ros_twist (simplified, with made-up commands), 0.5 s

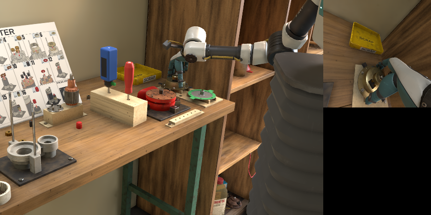R 421 -571 36, 1 0 -100, 44 -90 0, 94, tips 15 -8 124, 23 101 126, 6 101 126, -10 42 63, -21 39 58. Base. Camera 351 975 557, 7 -92 -38, -99 -11 7

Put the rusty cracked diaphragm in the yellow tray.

twist: {linear: {x: 0.001, y: 0.005, z: 0.068}, angular: {x: 0.00, y: 0.00, z: 0.00}}
gripper: {position: 0.094}
thumb: {thumb_x: 0.000, thumb_y: 0.000, thumb_z: 0.000}
index: {index_x: 0.000, index_y: 0.000, index_z: 0.000}
middle: {middle_x: 0.000, middle_y: 0.000, middle_z: 0.000}
ring: {ring_x: 0.000, ring_y: -0.002, ring_z: 0.002}
little: {little_x: 0.000, little_y: 0.000, little_z: 0.000}
cmd_vel: {linear: {x: 0.000, y: 0.000}, angular: {z: 0.000}}
